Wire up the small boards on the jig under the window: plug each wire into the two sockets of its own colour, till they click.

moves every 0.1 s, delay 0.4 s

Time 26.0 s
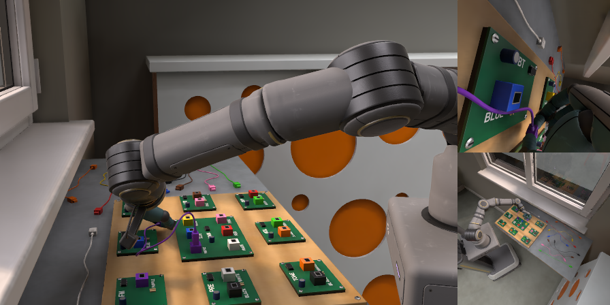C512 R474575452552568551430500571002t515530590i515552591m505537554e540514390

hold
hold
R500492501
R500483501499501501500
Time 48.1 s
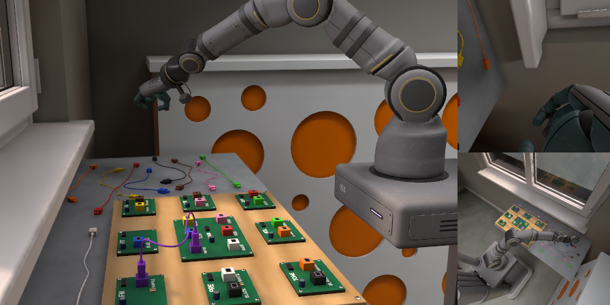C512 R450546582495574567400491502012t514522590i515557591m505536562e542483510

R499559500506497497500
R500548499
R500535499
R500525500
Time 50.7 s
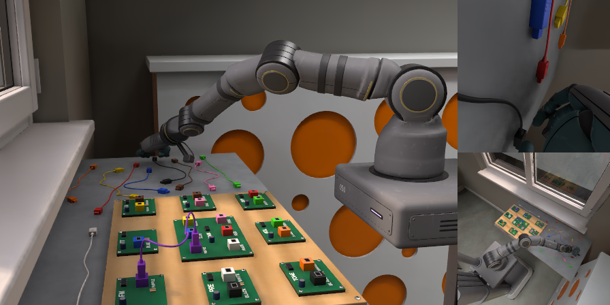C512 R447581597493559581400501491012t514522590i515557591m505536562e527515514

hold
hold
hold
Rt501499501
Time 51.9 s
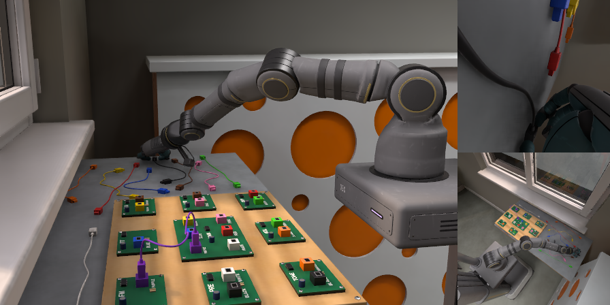C512 R447583600493558581400499491009t513524590i514555592m505536562e527519517

R501503500t501502500
Rt500499499i500498498
Rt501503497i501495496m500500498
Rt501507496i502492495m500500497
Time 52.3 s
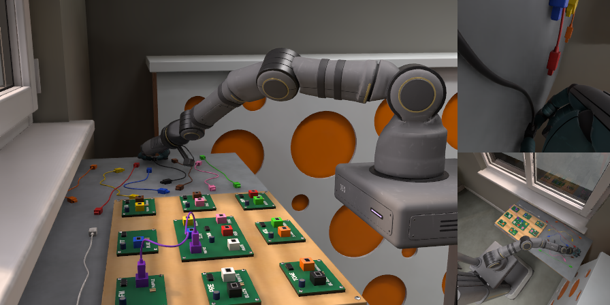C512 R447583600492558581400499491004t514527591i515551592m505536562e527519517

Ri502491496
Rt501508497m500500497
Ri501491496m500500497
hold
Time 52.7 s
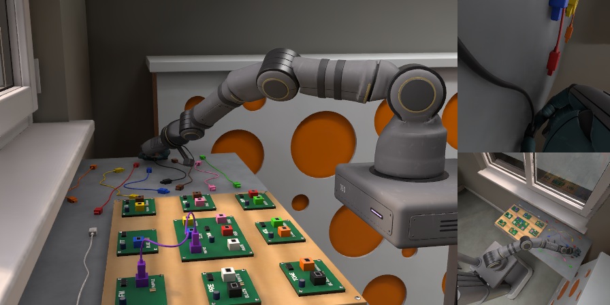C512 R447583600492558581400499491003t514527590i515550591m505536562e527519517

Ri501490496m500500497
hold
hold
R501502500i502491495m500500498
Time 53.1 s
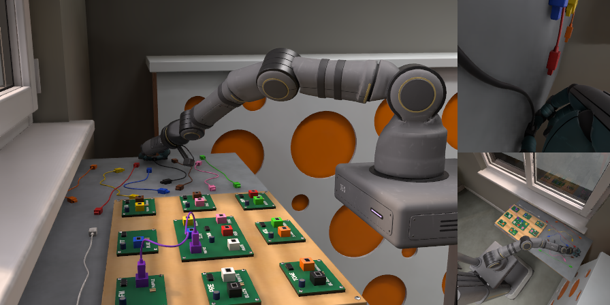C512 R447583600492558581400499491002t514528590i516549591m505536558e527519517

R501499500
R501494500
R501487500m500501499
R500480500t501507497i501492496
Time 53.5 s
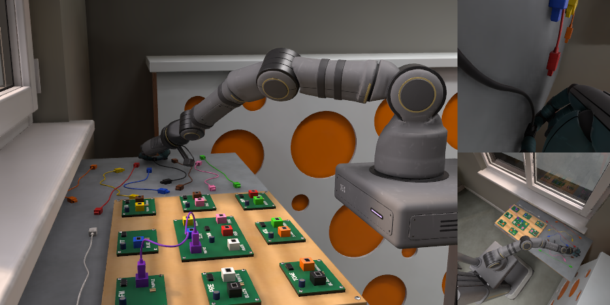C512 R447583600492558581400499491002t514528590i515549592m505536555e527519517

R500478500t501504498i501495497m500501499
R500480500t501503499i501496498
R500486500
R500492500i500496498
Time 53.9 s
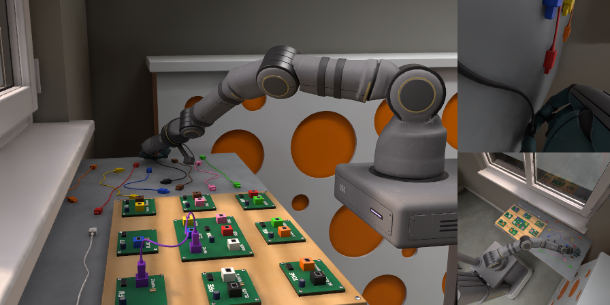C512 R447581600493559581400499491003t514528590i516549592m506537553e527518517

Rm500500501
hold
hold
R500491500
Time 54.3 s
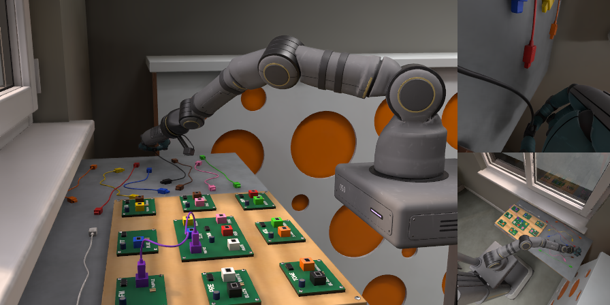C512 R447576600493558581400500491003t515527590i516549592m505538553e528513518

R500481500
R500465499499501500500
R500450498498502501500
R500437495496503503500
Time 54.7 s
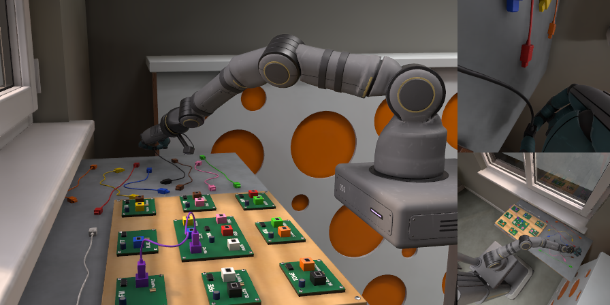C512 R447575600493559581400500491003t515527590i515549592m505538553e529512518

R501429492493505505500
R501428481491507507500
R503434469489509508500
R504450452488510509500
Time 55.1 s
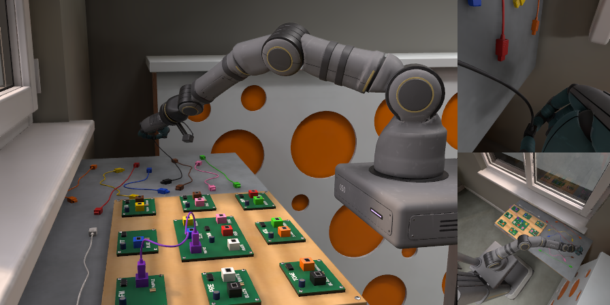C512 R447565600493559580400499493003t515527590i515549592m505538553e531506519

R506468438487511509500
R507483430487512510500
R509492426487512510500t500505498i501495497
R509496425487512510500t500506498i501494497m500500499
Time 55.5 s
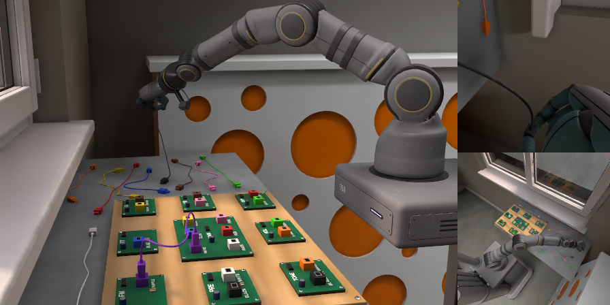C512 R448545594494566575400492500003t515527590i515549592m505538554e537492519

R509497424487512510500t500507497i501493496
R509497424487512510500t501508497i502492496e516491444
R509498424488512510500t501509496i502491495e519493447
R509498424488512510500e521495451
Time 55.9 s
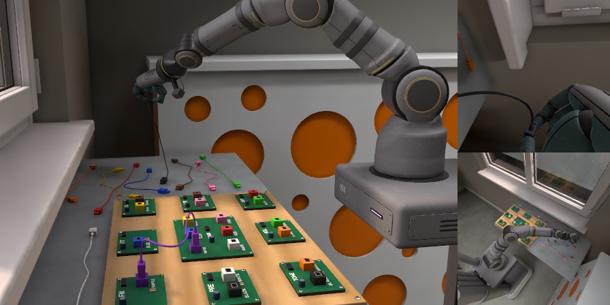C512 R450539573495575566402483513003t515527590i515549592m505538553e540483503

R509499424488512510500e522497454
R508499424487512510500e523499457
R509499424487512509500e524501460
R509499424487511509500
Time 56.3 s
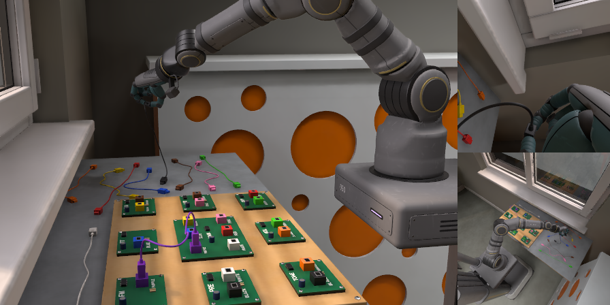C512 R453539550495582556407475527003t514528590i516549592m505538553e544479485

R509499423487511509500t501506498i501494497
R509500424487511510500t501503499i500496498
R509500424487512510500
R509500424487512510500
